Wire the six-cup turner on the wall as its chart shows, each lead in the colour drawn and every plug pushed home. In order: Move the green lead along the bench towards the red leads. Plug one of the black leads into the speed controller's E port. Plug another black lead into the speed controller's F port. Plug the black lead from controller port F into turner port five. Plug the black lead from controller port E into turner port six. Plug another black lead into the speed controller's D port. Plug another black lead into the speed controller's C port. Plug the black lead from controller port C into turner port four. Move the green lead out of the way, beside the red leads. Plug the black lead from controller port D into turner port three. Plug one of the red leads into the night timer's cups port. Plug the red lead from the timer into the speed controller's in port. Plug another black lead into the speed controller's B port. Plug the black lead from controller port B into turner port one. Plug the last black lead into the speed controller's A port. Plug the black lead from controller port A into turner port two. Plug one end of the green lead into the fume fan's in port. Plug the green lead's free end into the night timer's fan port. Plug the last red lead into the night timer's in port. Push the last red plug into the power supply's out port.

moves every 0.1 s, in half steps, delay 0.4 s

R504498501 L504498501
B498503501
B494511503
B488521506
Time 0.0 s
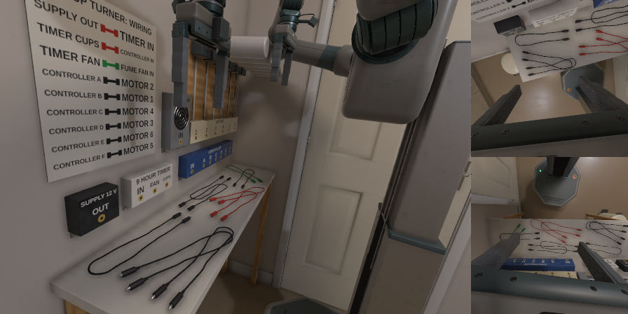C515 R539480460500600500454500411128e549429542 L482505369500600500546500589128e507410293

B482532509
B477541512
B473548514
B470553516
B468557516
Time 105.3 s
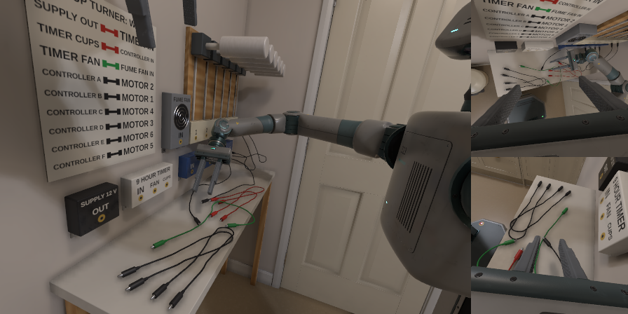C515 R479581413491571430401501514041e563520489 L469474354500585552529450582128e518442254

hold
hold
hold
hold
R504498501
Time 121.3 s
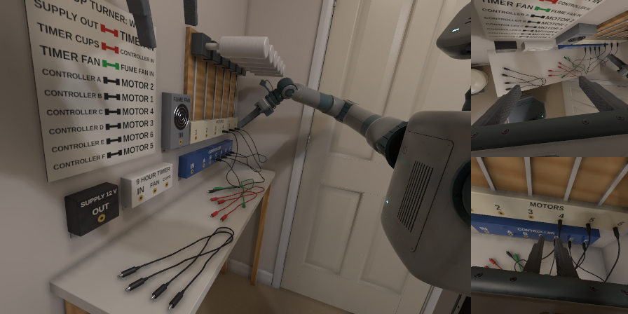C515 R509530505434570527539500592023e634498508 L469474355500585552529450582128e518442254

R587584429495572496500
R573598443495572496500
R551618463496572494500e356500481
R531634479495570496500e356520476
R519634490495562496500e376538479
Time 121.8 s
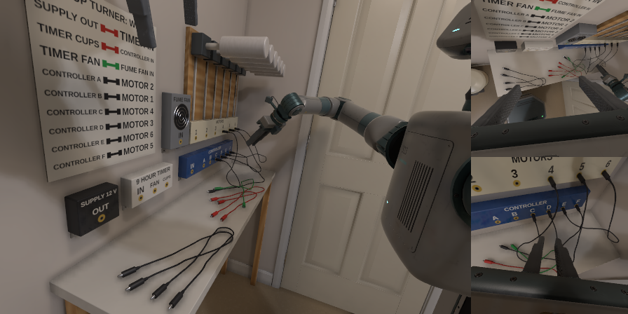C515 R524548492454573551575501567023e625496508 L469474355500585552529450582128e518442254

R513626494494552498500e397550478
R510606495496536499500
R508584496498522499500
R503552497498510499500
R503524499
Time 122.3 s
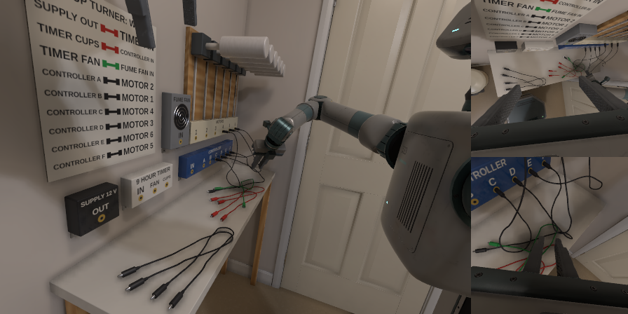C515 R532574486485575564597500523023e599497504 L469474355500585552529450582128e518442254

hold
hold
hold
hold
hold
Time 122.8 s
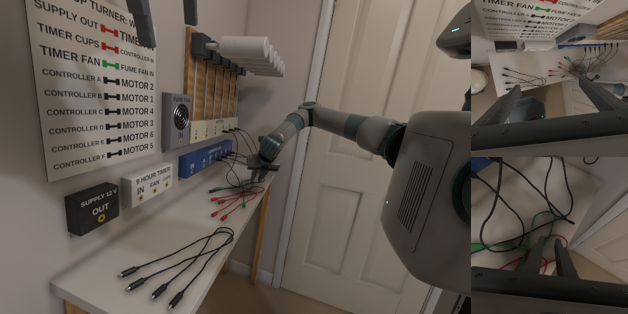C515 R533588486494576564600500510023e589505502 L469474355500585552529450581128e518442254

R502498501
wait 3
R500506523
R497514545
R496526558
R499534551e521516507
R499536532e511514506
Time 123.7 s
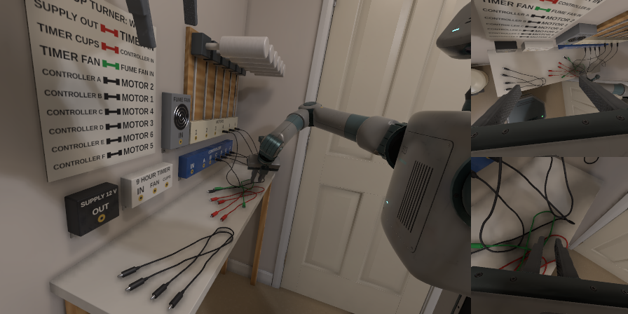C515 R533588486494577564599500510023e589505502 L469474354500585552529450581128e518442254

R499532515e499512502
R501520504
hold
R501502498
hold
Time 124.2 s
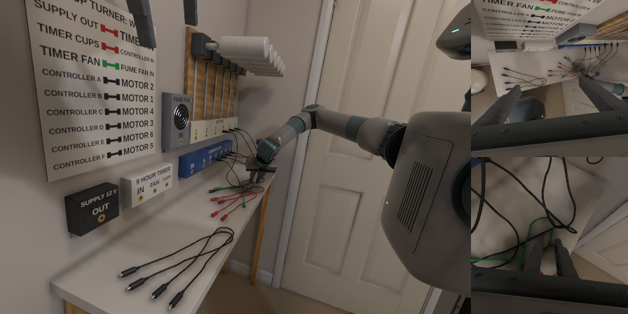C515 R532593495494577564600499510023e594508504 L469474355500585552529450582128e518442254

R501498498499500502476
hold
hold
hold
hold
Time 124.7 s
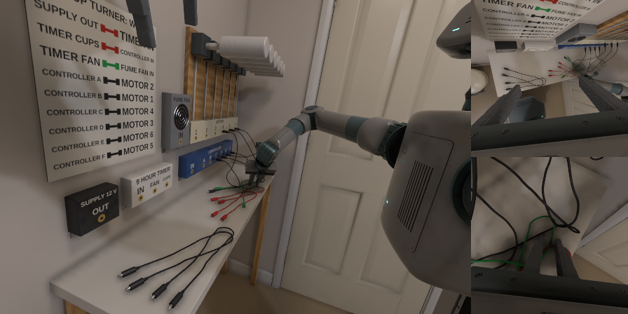C515 R532596496494577564599500510023e594509504 L469474355500585552529450581128e518442254

hold
hold
R509488482
R515474465498502499500
R521452448494502500500
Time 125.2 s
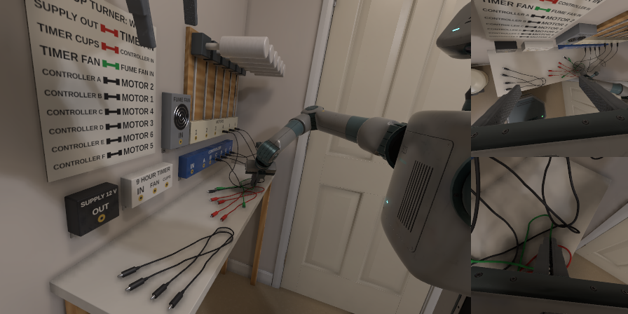C515 R532596496493577564599500510003e594509505 L469474355500585552529450581128e518442254

R523432440492502499500
R526414445492502499500e506454496
R524402456492502497500
R520392469494500498500
R516388480
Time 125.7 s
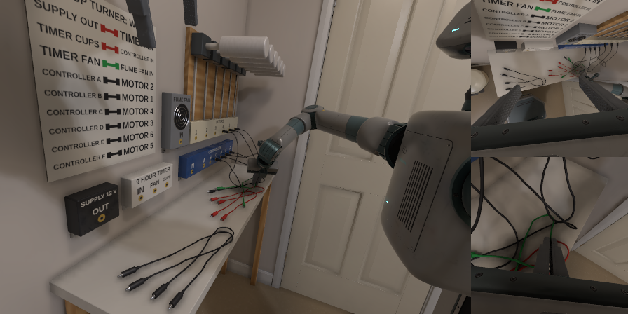C515 R534593491493578563600501510003e594508504 L469474355500585552529450582128e518442254

R509384486503496499500e515444493
R503384491508492501500e510426484
R494382492516486502500e502412477
R487380493525482502500e496402469
R483380494530478504500e494400462
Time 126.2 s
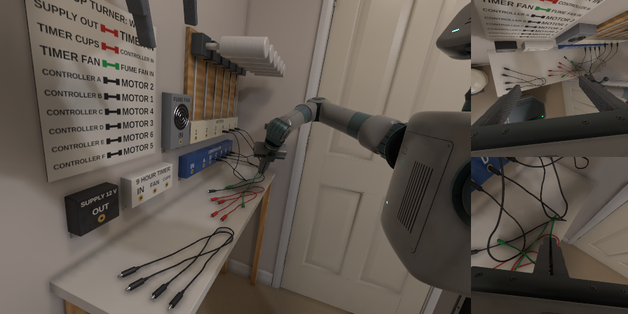C515 R538573483494581559600501510003e598498504 L469474354500585552529450581128e518442254

R479378493532478505500e496412464
R475378493531478507500e500428470
R469380493529478508500e506426466
R463382497528478510500e512422462
R456384497528478510500e513428464
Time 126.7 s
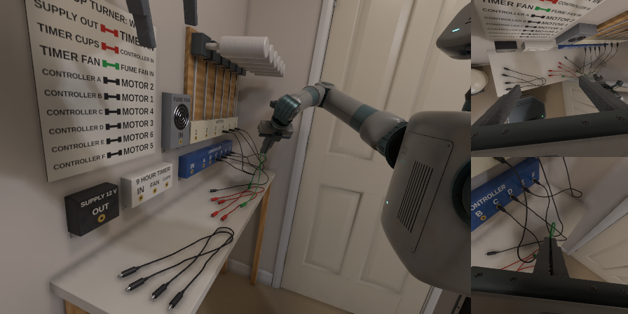C515 R536546481484571568598500522003e599476498 L469474354500585552529450582128e518442254

R455386497526480511500e513446471
R453390496526480511500e509458476
R456398497524482511500e510468483
R460408499520482509500e512474485
R468422499516486510500
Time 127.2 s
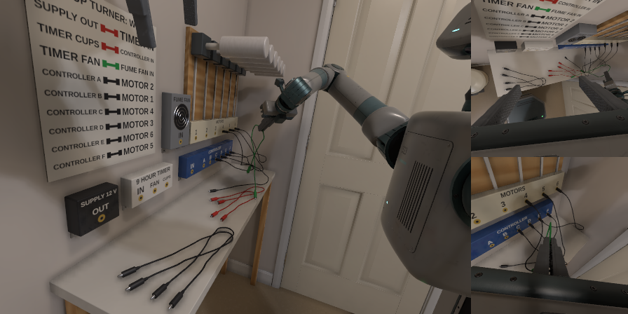C515 R528521480469555578593500537003e602462491 L469474354500585552529450581128e518442254

R475438498514488509500
R485460499
hold
R498492499
hold
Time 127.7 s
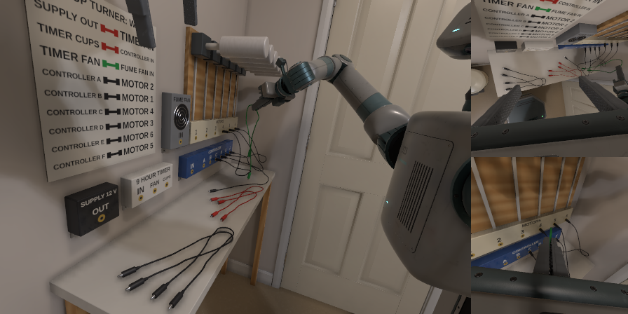C515 R519502480456541580588500548003e605456488 L469474354500585552529450581128e518442254

hold
hold
hold
hold
hold
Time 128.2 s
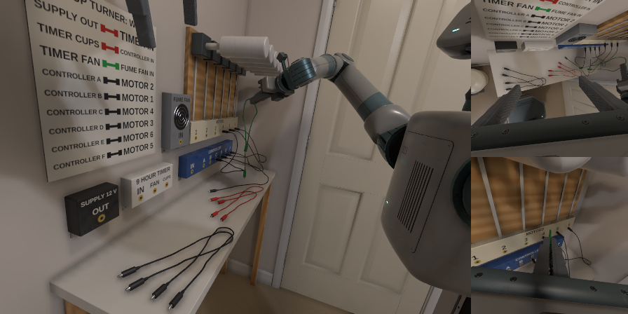C515 R518498480453537580586500550003e605456488 L469474354500585552529450581128e518442254

R505500498
hold
hold
R503498499
hold
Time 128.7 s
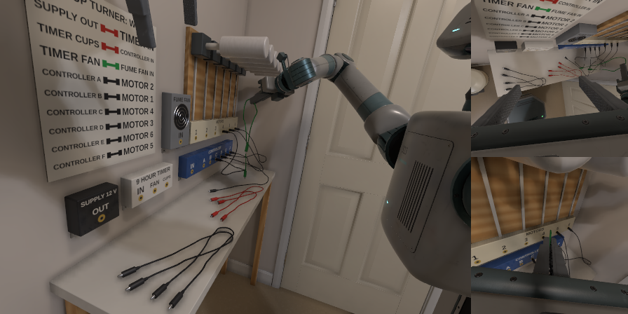C515 R518498480453537580587500550003e605456488 L469474354500585552529450581128e518442254

hold
hold
hold
hold
hold
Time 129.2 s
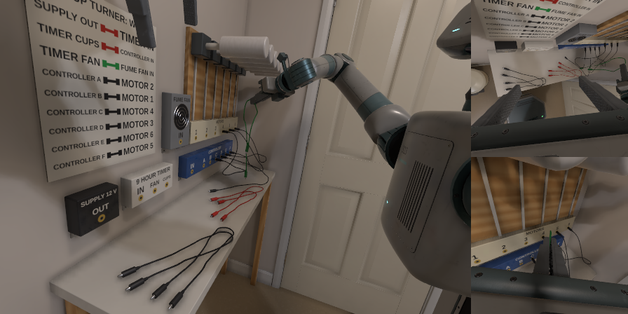C515 R518499480453538580587500550003e605456488 L469474354500585552529450581128e518442254

hold
hold
hold
hold
hold
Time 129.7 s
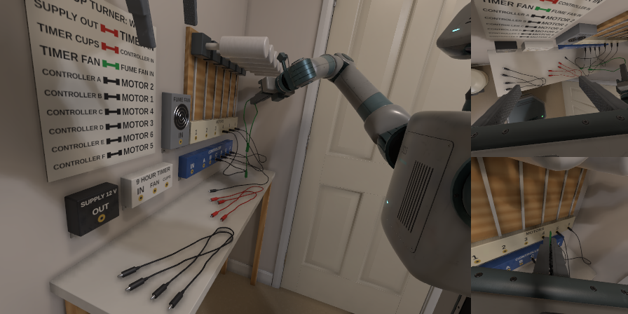C515 R518499480453538580587500550003e605456488 L469474354500585552529450581128e518442254

hold
R500498494500494500500
R498498487500486500500
R495498479498476499500
R493500472498466499500
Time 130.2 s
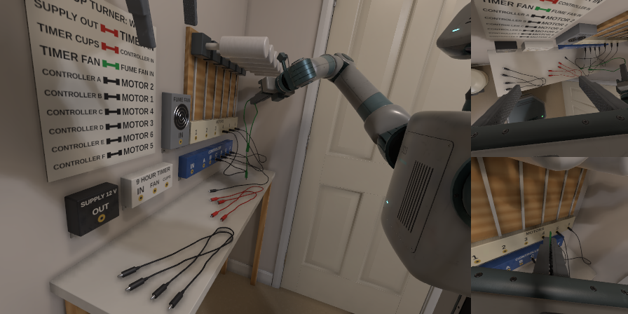C515 R518499480453537580587500550003e605456488 L469474354500585552529450581128e518442254

R489500466497458497500e555532530
R485500459497450497500e564540535
R484500454497446497500e569550537
R484502450495442496500
R483502447497442497500
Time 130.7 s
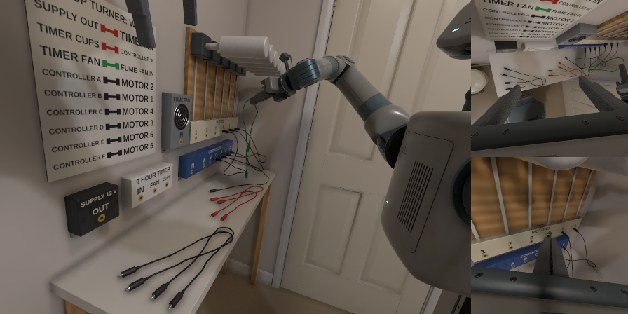C515 R517499477445538574580500560003e609458490 L469474354500585552529450581128e518442254

R480502442497442497500
R477504434497442497500
R473504427498442495500e529542519
R470504423499446496500e515526512
R470506423499450497500e502516505
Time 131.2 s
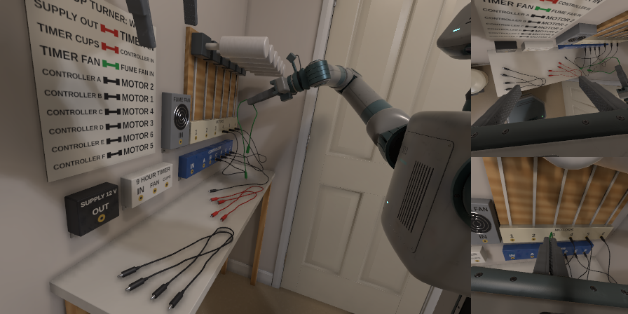C515 R513500468423542548553500585003e623468498 L469474354500585552529450581128e518442254

R471506426499456497500
R475506434499460497500
R478504441499466497500
R483502452500472500500
R490502469500482500500
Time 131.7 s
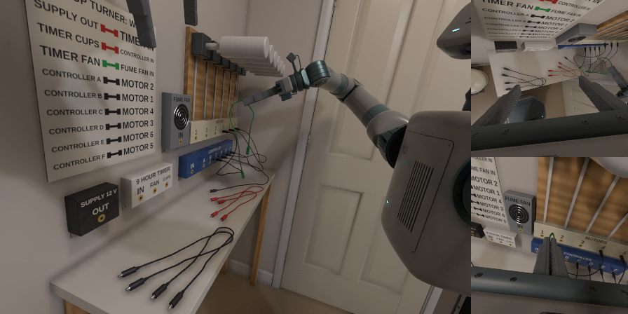C515 R507501452412545511512500599003e629477502 L469474355500585552529450582128e518442254

hold
hold
hold
hold
hold
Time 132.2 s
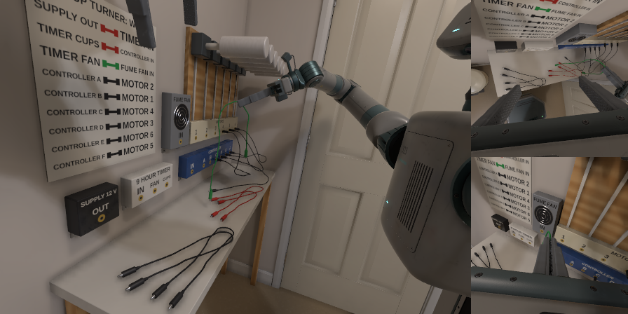C515 R503502443412546493492500600003e626478502 L469474355500585552529450582128e518442254

hold
hold
Re488514504
Re482526508
Re480538514
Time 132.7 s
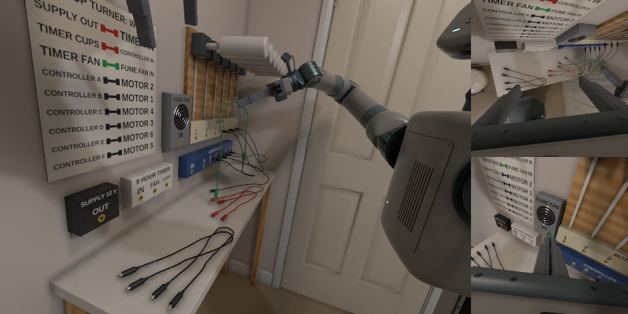C515 R502503442412546492491500600003e626478502 L469474355500585552529450581128e518442254

Re478540513
Re479538512
Re477540511
Re477540511
Re476538508
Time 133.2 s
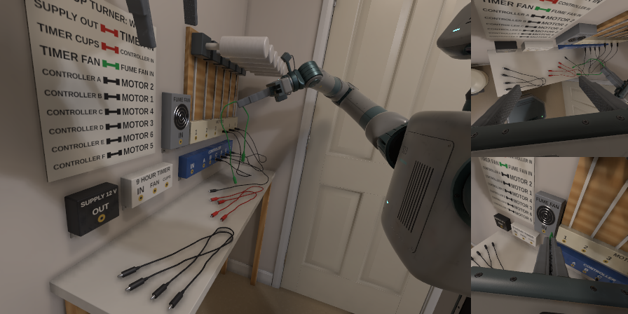C515 R502503442412547492491500600003e625481504 L469474354500585552529450581128e518442254

R501498496e476536508
Re479528505
hold
hold
hold
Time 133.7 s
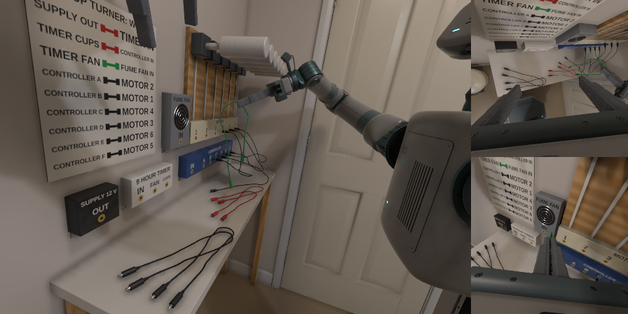C515 R502503442412547492491500600003e620489506 L469474355500585552529450582128e518442254

hold
hold
hold
hold
hold
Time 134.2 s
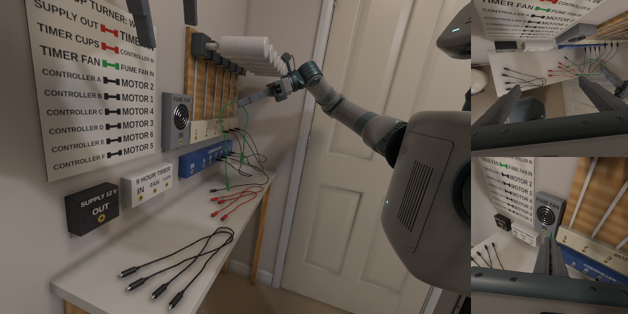C515 R502503442412547492491500600003e618493507 L469474355500585552529450582128e518442254

hold
hold
hold
hold
hold
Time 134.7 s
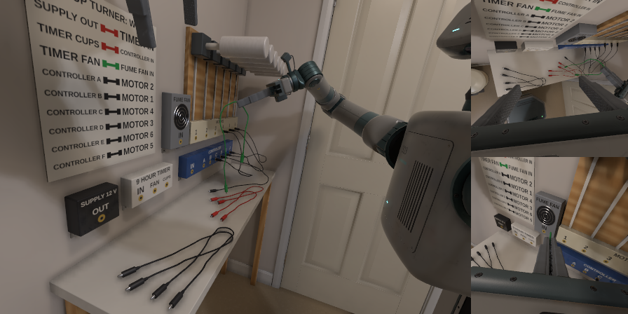C515 R502503442412547492491500600003e618493507 L469474355500585552529450581128e518442254

hold
hold
hold
hold
hold
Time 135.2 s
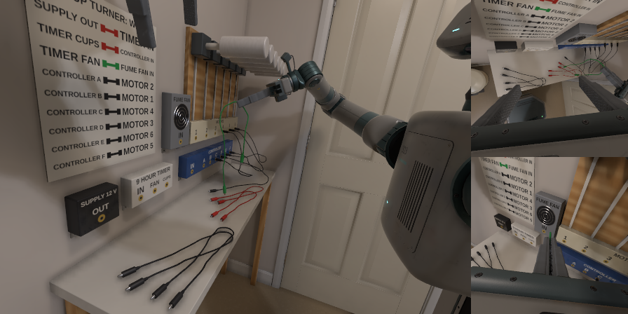C515 R502503442412547492491500600003e618493507 L469474355500585552529450581128e518442254

hold
hold
hold
hold
hold
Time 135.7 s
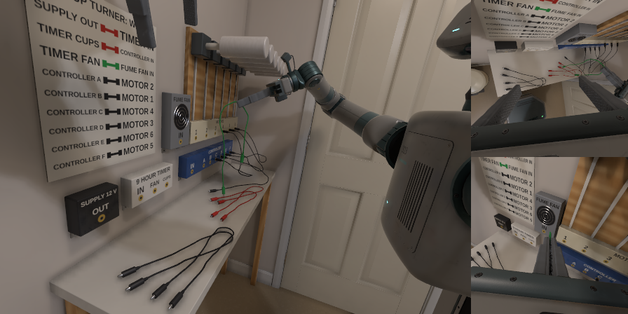C515 R502503442412547492491500600003e618493507 L469474355500585552529450582128e518442254

hold
hold
hold
hold
hold
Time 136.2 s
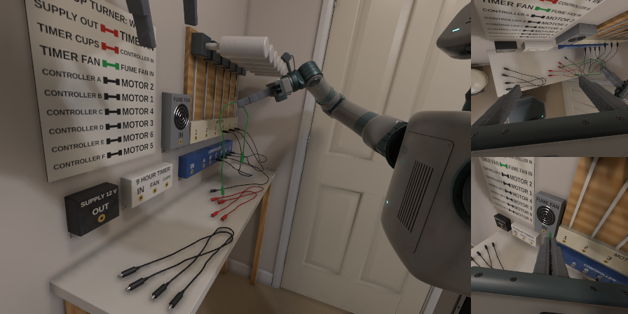C515 R502503442412547492491500600003e618493507 L469474355500585552529450582128e518442254

hold
hold
hold
hold
hold
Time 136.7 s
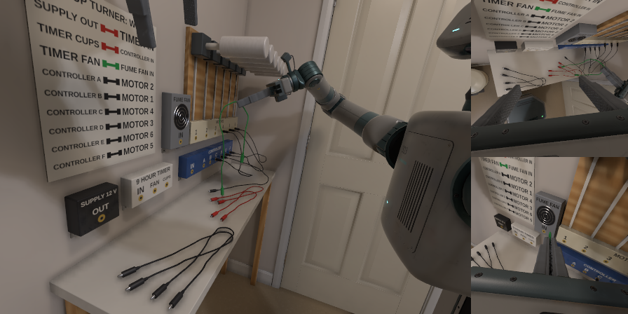C515 R502503442412547492491500600003e618493507 L469474355500585552529450581128e518442254

hold
hold
hold
R500498483
R493498466499502502500
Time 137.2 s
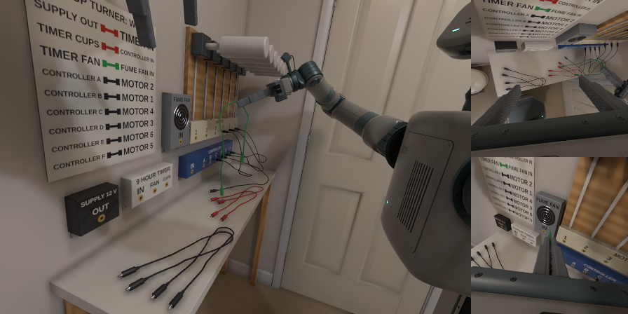C515 R502503442412547492491500600003e618493507 L469474355500585552529450581128e518442254

R487500442499504502500
R480500425
R472502405501506503500
R462502391501506504500e373448452
R449502380e356442434
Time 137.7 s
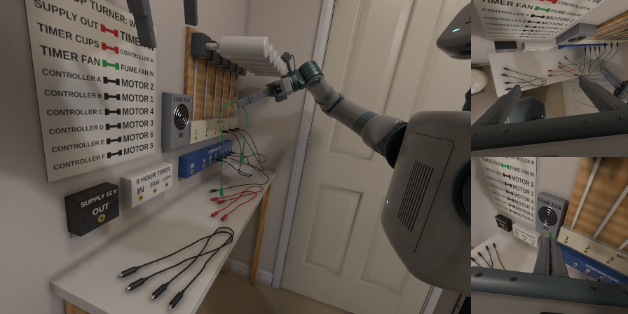C515 R502503439412546493492500600003e616492506 L470474355500585552529450582128e518442254

R436502375499504502500e348446420
R425502378499504502500e347454410
R416504383500504500500e352468403
R410504389e366476399
R406504394500502500500e377484397
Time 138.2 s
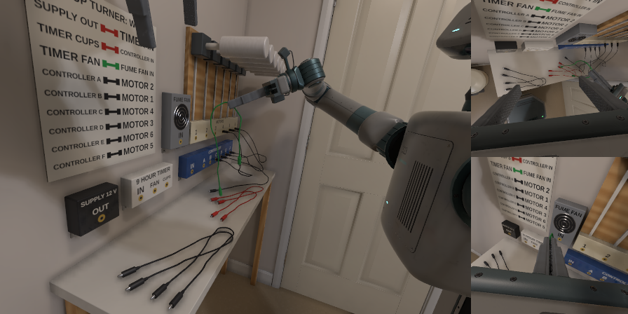C515 R492504416411545496495500600003e587480495 L469474355500585552529450582128e518442254

R407504399500502500500e391490400
R409502404500502500500e401498401
R417502411e417500407
R423502419e429502413
R432500429500500500500
